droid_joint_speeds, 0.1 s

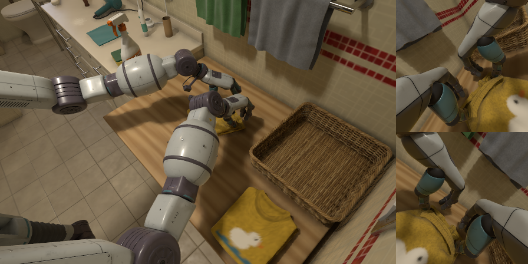R joints 50 15 -46 78 1 -61 42, 846 -32 45, 22 -7 -97, 98 6 21, 32, tips 21 32 153, 30 84 154, 6 84 155. L joints 50 16 -30 68 43 -49 -23, 878 84 43, 20 -7 -98, -77 60 -21, 31, tips 21 -32 153, 30 -84 155, 6 -85 154. Torso joints 550. Base. Camera 404 -467 771, 30 53 -79, 82 -57 -7

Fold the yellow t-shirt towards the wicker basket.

[0.02, -0.04, 0.02, -0.11, -0.10, 0.10, 0.06, 0.73, 0.000, 0.000, 0.000, 0.000, 0.000, 0.000, 0.000, 0.000, 0.000, 0.11, -0.07, -0.02, -0.19, 0.03, 0.05, -0.07, 0.73, 0.010, 0.004, -0.001, 0.000, 0.000, 0.000, 0.000, 0.000, 0.000, 0.000, 0.000, 0.000, 0.00]
